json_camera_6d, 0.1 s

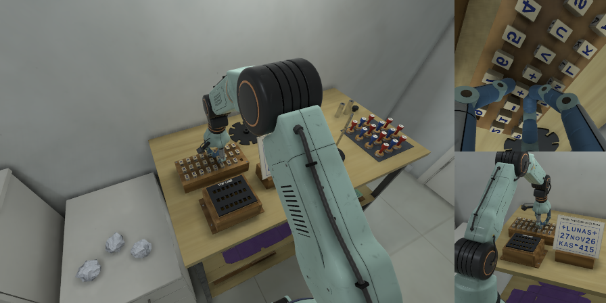R -42 12 857, -4 62 79, -42 -73 55, 13, tips 0 -30 146, 6 3 147, -6 3 147. Base. Camera 705, 0 -69 -73
{"arm": {"position": [-0.042, 0.012, 0.857], "rotation": [-0.908, 0.304, -0.287, -0.416, -0.727, 0.546], "gripper": 0.013, "thumb": [0.000, -0.030, 0.146], "index": [0.006, 0.003, 0.147], "middle": [-0.006, 0.003, 0.147]}, "base": [0.000, 0.000, 0.000]}

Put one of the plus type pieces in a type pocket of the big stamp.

{"arm": {"position": [-0.042, 0.009, 0.854], "rotation": [-0.908, 0.304, -0.287, -0.416, -0.728, 0.545], "gripper": 0.009, "thumb": [0.000, -0.022, 0.143], "index": [-0.006, -0.004, 0.140], "middle": [0.006, -0.004, 0.140]}, "base": [0.000, 0.000, 0.000]}
